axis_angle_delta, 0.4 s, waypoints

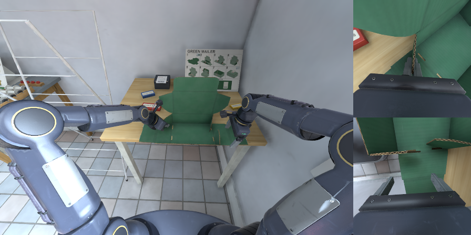R 465 -245 846, 13 9 -99, 99 0 13, 102. L 553 80 818, 46 -45 -77, -71 -71 -2, 3. Base. Camera 52 3 1347, 73 3 -68, 4 -100 0

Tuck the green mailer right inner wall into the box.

right position: -7.3 -4.2 -3.2; rotation: -0.52 -0.85 -0.08 11.4; gripper: 11.0
left position: -0.1 0.0 -1.8; rotation: 0.48 0.88 0.03 1.7; gripper: 0.4
base: 0.0 0.0 0.0
